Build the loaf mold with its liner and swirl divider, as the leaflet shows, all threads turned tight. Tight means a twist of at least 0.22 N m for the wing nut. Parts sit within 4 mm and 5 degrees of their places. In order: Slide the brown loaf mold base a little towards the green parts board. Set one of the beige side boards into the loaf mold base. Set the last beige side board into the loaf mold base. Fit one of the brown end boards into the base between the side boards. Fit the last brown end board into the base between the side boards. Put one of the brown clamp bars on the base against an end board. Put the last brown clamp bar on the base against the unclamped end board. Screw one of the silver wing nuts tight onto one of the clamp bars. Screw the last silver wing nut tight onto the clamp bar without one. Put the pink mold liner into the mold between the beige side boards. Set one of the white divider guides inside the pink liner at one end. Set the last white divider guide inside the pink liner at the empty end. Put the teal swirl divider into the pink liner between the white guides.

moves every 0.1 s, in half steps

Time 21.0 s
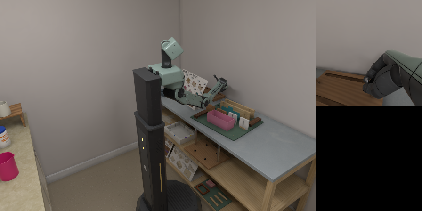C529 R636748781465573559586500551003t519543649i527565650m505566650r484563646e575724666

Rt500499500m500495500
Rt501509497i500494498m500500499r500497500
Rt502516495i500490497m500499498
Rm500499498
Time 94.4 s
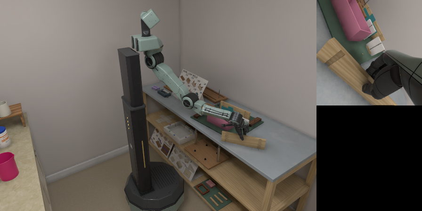C529 R638759589528596490543496590010t520541649i532569651m509570650r486551568e546696618

hold
R500504500t503516495i498491497m499494497
Rt501505499i499497499m500498499
Rt500499500i500501500m500501500
hold
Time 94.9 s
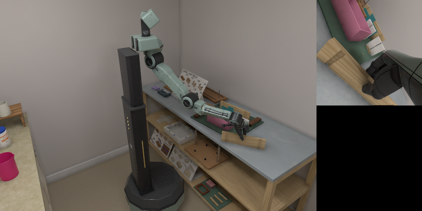C529 R638759589528596490543496590012t520540649i531570651m509571650r486551568e547696618

Rt500499500i500501500m500501500
R500500500502500500500i500501500m500501500
Rt500497500i500503500m500503500
Rt500494499i500507499m500506500r500499503
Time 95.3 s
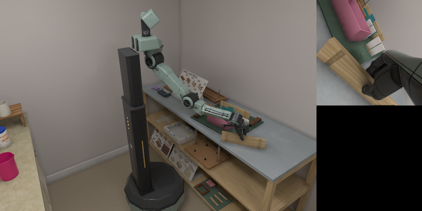C529 R638759589528596491543496590015t520538649i532572651m509573650r486551568e547695618

Rt500493499i499508499m500507500r500498507
Rt500496500m500504500r500497508
Rt500499500i500502500r500498507
Rr500499505
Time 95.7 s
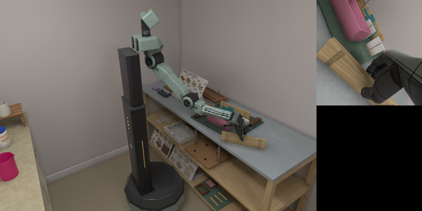C529 R638759589528596491543496590028t520532649i531580650m509579650r486548576e547695618

Rr500500503
hold
hold
R500476502
